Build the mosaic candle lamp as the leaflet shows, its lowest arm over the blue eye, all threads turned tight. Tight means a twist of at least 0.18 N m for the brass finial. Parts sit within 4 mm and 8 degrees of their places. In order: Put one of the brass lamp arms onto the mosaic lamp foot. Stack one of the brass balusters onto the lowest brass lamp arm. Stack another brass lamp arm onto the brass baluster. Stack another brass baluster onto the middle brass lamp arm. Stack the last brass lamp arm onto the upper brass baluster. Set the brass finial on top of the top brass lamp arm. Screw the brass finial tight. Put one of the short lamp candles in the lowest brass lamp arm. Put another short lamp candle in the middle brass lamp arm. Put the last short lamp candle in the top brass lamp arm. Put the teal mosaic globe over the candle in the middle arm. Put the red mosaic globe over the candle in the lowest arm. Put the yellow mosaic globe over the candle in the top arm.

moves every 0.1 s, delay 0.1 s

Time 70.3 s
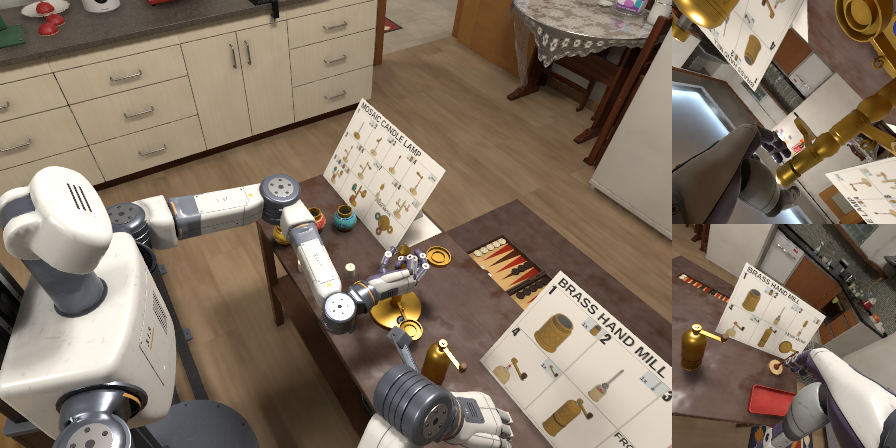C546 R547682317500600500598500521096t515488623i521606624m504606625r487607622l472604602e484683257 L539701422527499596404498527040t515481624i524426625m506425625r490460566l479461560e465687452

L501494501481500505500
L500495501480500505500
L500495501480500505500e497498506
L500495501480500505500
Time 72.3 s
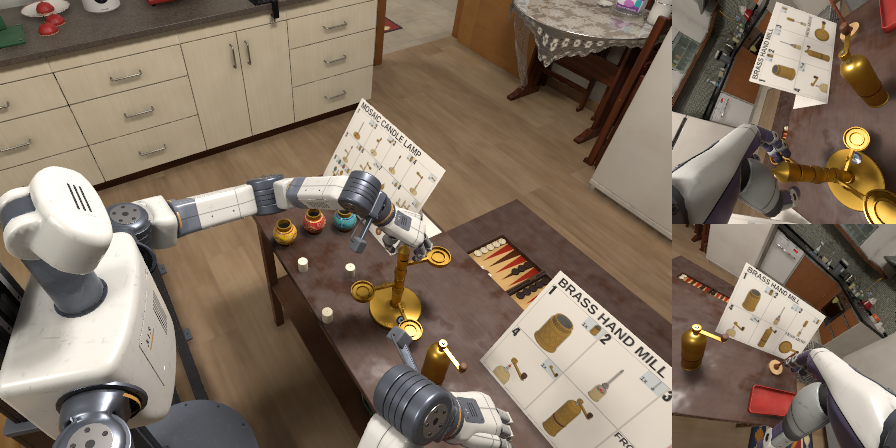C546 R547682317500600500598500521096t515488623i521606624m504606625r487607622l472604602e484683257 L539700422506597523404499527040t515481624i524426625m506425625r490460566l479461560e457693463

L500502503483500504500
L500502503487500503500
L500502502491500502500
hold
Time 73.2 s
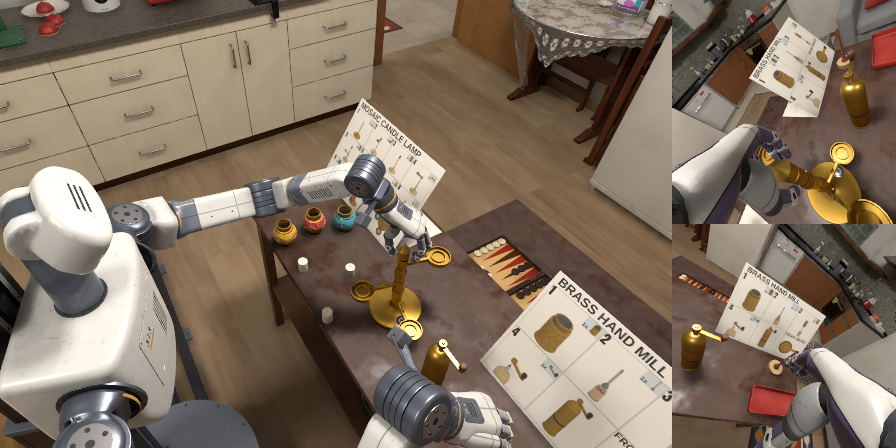C546 R547682317500600500598500521096t515488623i521606624m504606625r487607622l472604602e484683257 L539701423500600500404500527033t515477624i524430625m506429625r490460566l479461560e455697465

Lt500497500i500505500m500505500
Lt500497500i500505500m500505500
Lt500497500i500505500m500505500
Lt500496500i500505500m500505500
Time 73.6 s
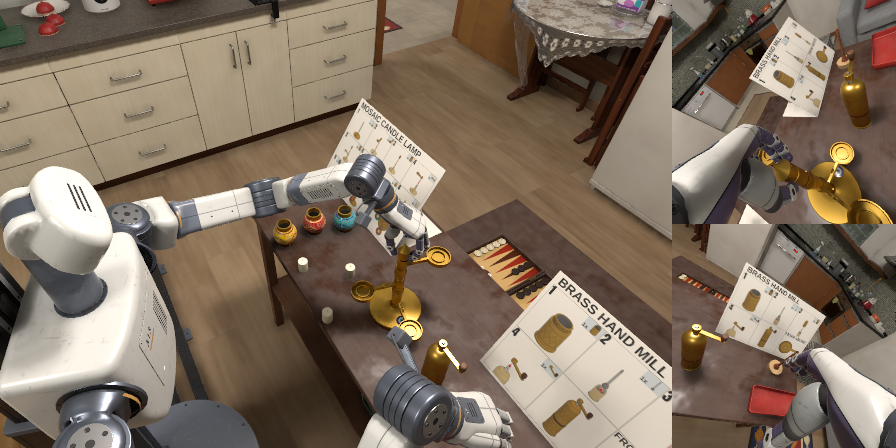C546 R547682317500600500598500521096t515488623i521606624m504606625r487607622l472604602e484683257 L539701423500600500404500527023t515474624i524435626m506435625r490460566l479461560e455696465

Lt500496500i500501500m500505500
Lt500499500m500499500
Lt501492498i499505498m500504498r500500499l500500499
Lt502484495i498510497m500508496r500500497l500500497
hold
Lt501485496i499510498m500509497r500500497l501500497
Lt501484496r500500497l501499498
Li499510497l501499498
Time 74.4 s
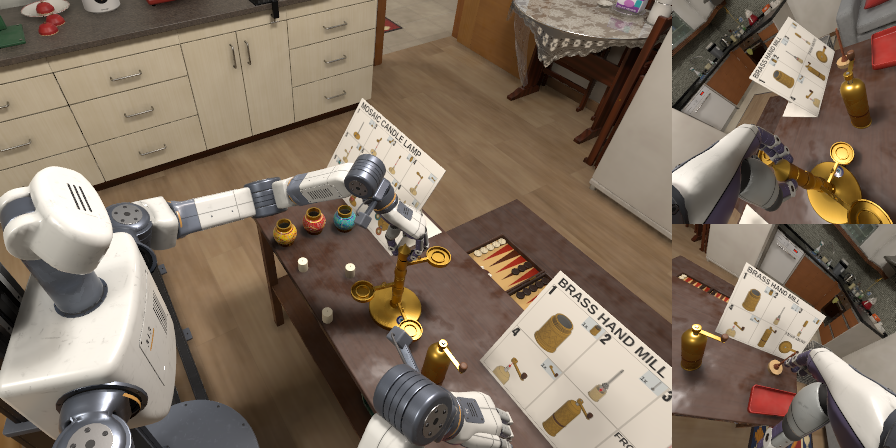C546 R547682317500600500598500521096t515488623i521606624m504606625r487607622l472604602e484683257 L539701423500600500404500527019t515471624i524437625m506437625r490460563l479461557e455697465

Lt502483495r500500497l500500498
Lm499509496l500500498
L500500500500502500500t502481494i498510497m499510496r500499497l500500498
L500500500500508500500t502480493i498511496l500499498
L500501500500518500500t502479493r500499498
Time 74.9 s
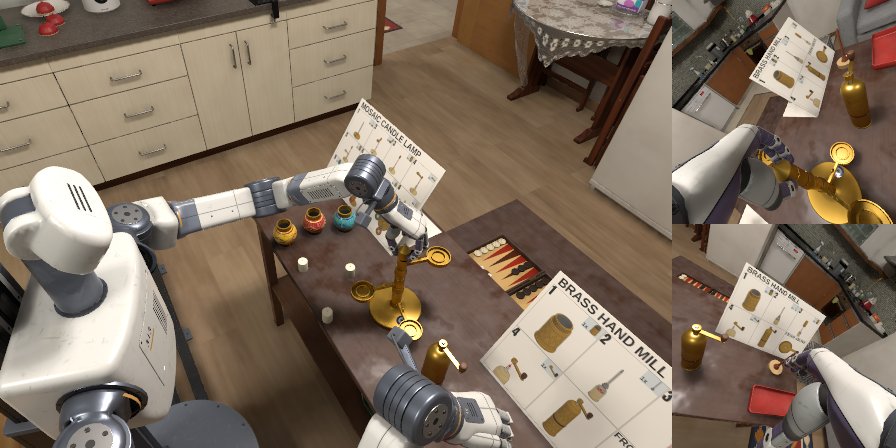C546 R547682317500600500598500521096t515488623i521606624m504606625r487607622l472604602e484683257 L539701423500600500404500529018t515471624i525438626m506438625r490460558l479460553e455696465

L500501500500533500500m500510495r500499498l500499499
L500501500500544500500i497511496m500511495l500499499
L500501500500551500500t502477492i497512496r499499499
L500500500500552500500r499498499
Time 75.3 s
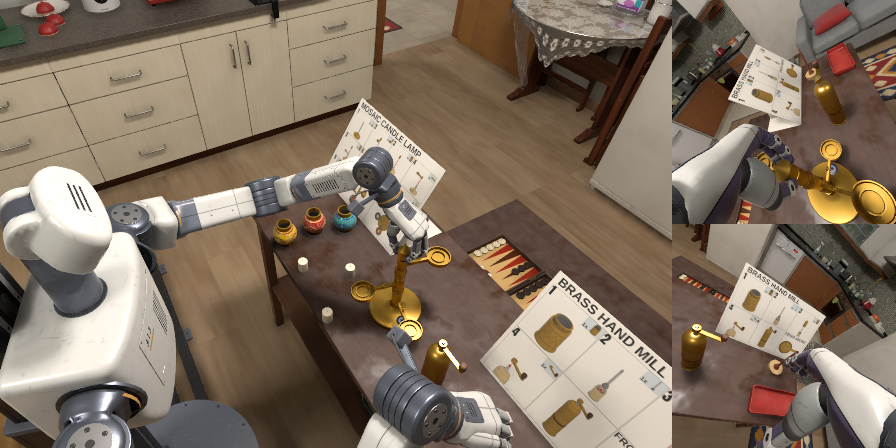C546 R547682317500600500598500521096t515488623i521606624m504606625r487607622l472604602e484683257 L539701423500600500421500562018t516471624i525438625m506438625r490459557l478459551e456695464

L500500500500552500500
L500500500500548500500t501483495i498509497m500508497r500499500
L500500500500531499500t500495499i499503499m500502499r500501500
L500500500500509499500t500501500i500499500m500499500
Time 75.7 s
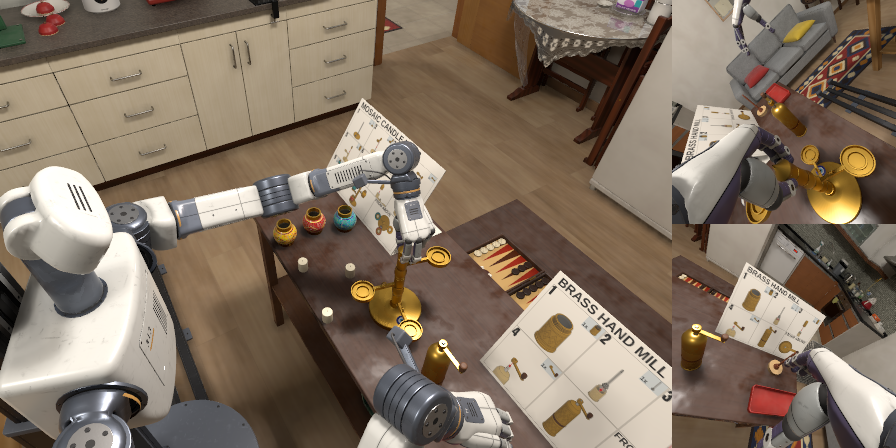C546 R547682317500600500598500521096t515488623i521606624m504606625r487607622l472604602e484683257 L539701423499600500485500599018t516471624i524438625m506438625r490457556l478458551e466684452

L500500501500479500500t500503500i500497500m500496500r500501500
L500500501500457500500t500504500i500493500m500494500r500500501
L499500501500445500500t500506500i500492500m500493500r500502503l500501501
L499500500500444500500t499504500r500501506l501502505
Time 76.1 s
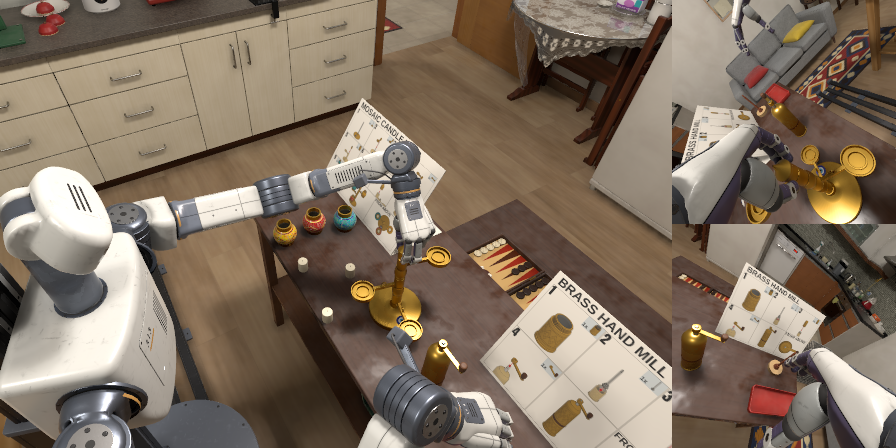C546 R547682317500600500598500521096t515488623i521606624m504606625r487607622l472604602e484683257 L539701423500600500454500589027t516475624i524433625m506433625r490458557l478459551e460692460

L500500499500444500500t499501500i500498500r500501504l500501504
L500500499500444500500r500500503l500501503
L500500499500444500500r500500502l500500502
L500500500500444500500r500500502
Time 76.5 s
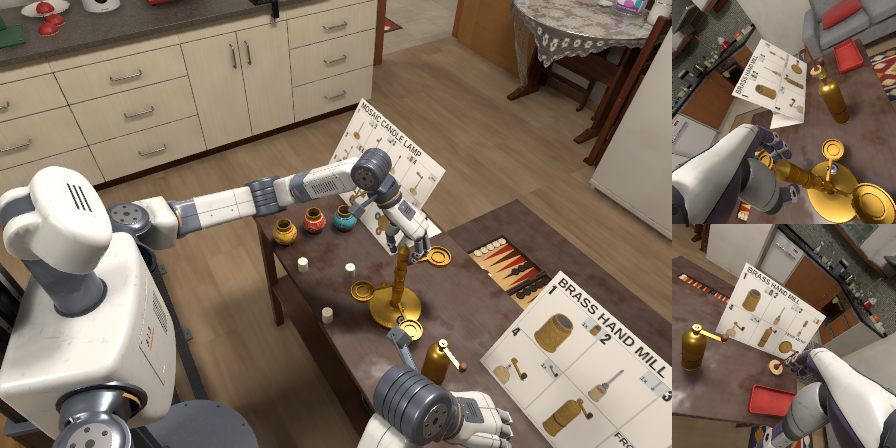C546 R547682317500600500598500521096t515488623i521606624m504606625r487607622l472604602e484683257 L539701423499600500405499533033t515477624i524429625m506429625r490460562l478460556e455696465

L501500499500444500500r500500502l501500502
L501499499500444500500t500495500i500505500m500505500r500500503l501501503
L501499499500443500500e521490471
L500500499500448500500t500495500i500506500m500505500
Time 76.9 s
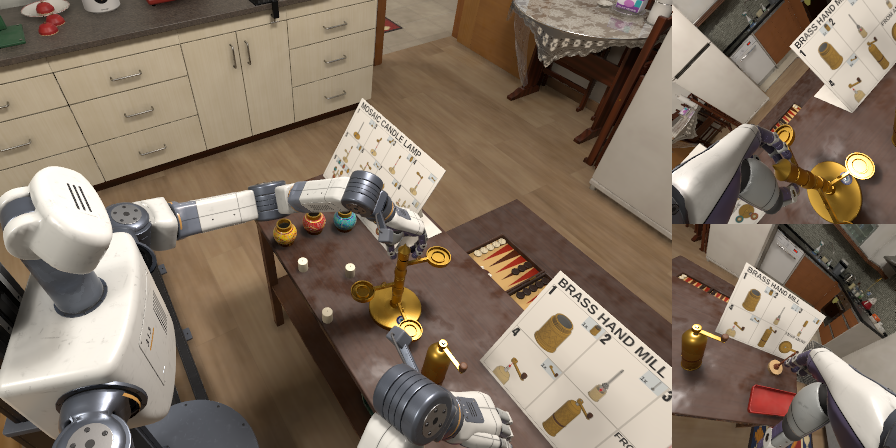C546 R547682317500600500598500521096t515488623i521606624m504606625r487607622l472604602e484683257 L539701423500600499405500467031t515476624i524430626m506430625r490460564l479461558e459695459

L500500500501466500500t500496500i500506500m500505500
Lt501500500i500506500m500505500
Li500506500m501500500
Lt501493498i499503499m500502499
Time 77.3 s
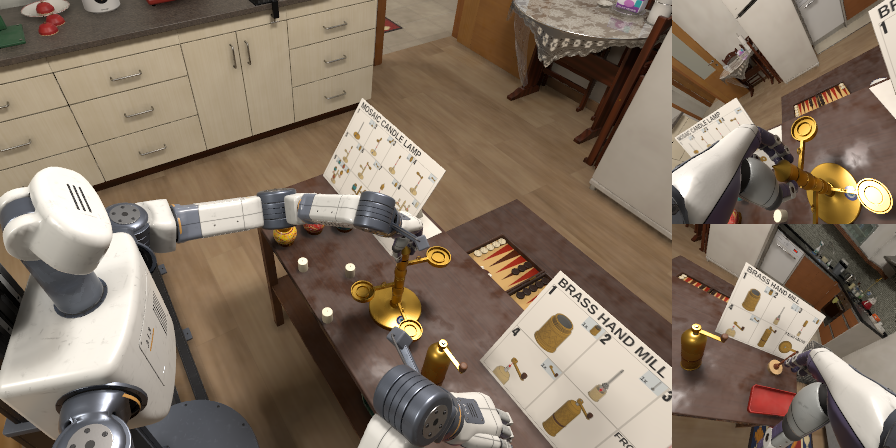C546 R547682316500600500598500521096t515488623i521606624m504606625r487607622l472604602e484683257 L539701423501600500432501426022t515474625i524437626m506436626r490460566l479461559e465693451

Lt501482495i498506497m499506497r500500498l500499498
L499501499500505501500t502475492i498509496m499510496r500500497l501500497
L500501500500512501500t501481495i499508497m500508497l501500497
L500501501500526500500i499509497r500500497l501499497
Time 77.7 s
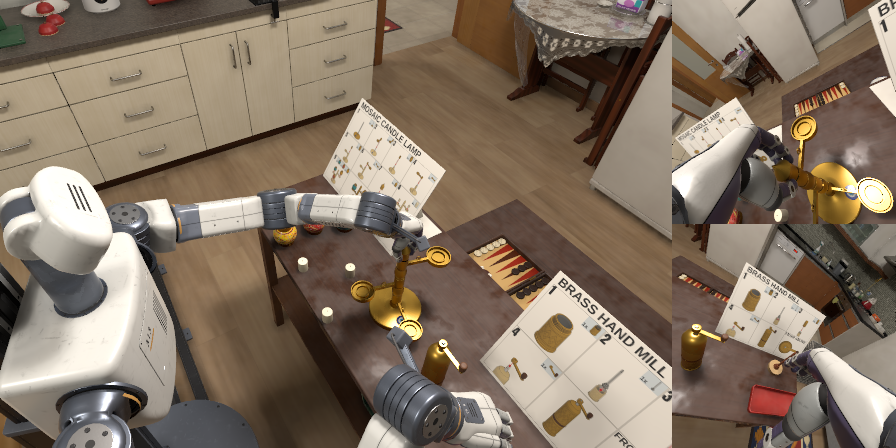C546 R547682316500600500598500521096t515488623i521606624m504606625r487607622l472604602e484683257 L539701422500600500431500428019t515471624i524437625m506436625r490460564l479461558e465693451

L500501501500540500500m500509497r500500497l501500497
L500501501499549500500t501481494i498509497l500500498
L500501501499553500500t502479493i498510497m499510496r500500497l500500498e481504527
L500501501499553500500t502476491i498512496m499511495l500499498
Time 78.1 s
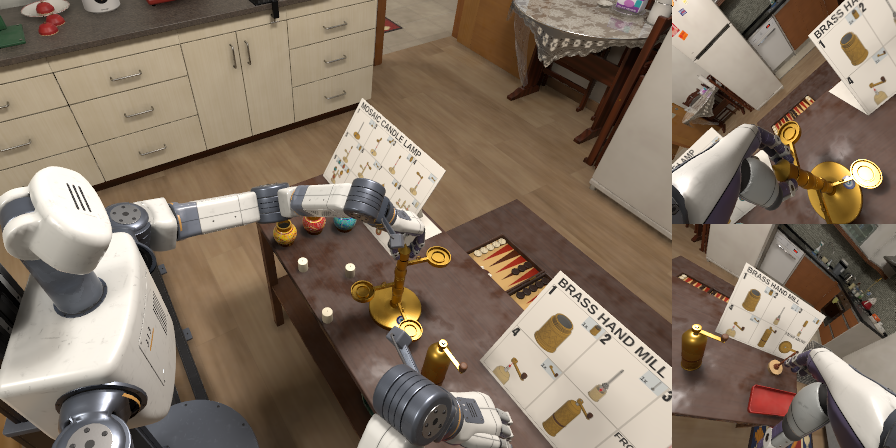C546 R546682317500600500598500521096t515488623i521606624m504606625r487607622l472604602e484683257 L539701422500600500403500476019t515471624i524438625m507436625r490460560l479461554e458695462

L500501501500554500500t502475491r500499497
L500501501500553500500l500499498
L500500500499553500500t501476491
L500500500499552500500m500512495r500499499l500499499
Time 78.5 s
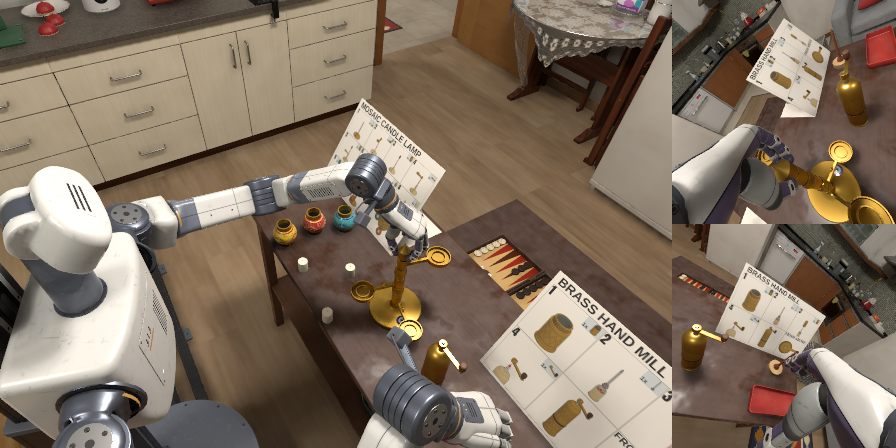C546 R547682316500600500598500521096t515488623i521606624m504606625r487607622l472604602e484683257 L539701423499600501411499546018t516470624i525438625m506436625r490459557l479460552e456694465

L501500500499553500500
L501501500499553500500
L500500500499553500500t501477492m499511495l500499500
L500500500500541499500t500489497i499506498m500505498
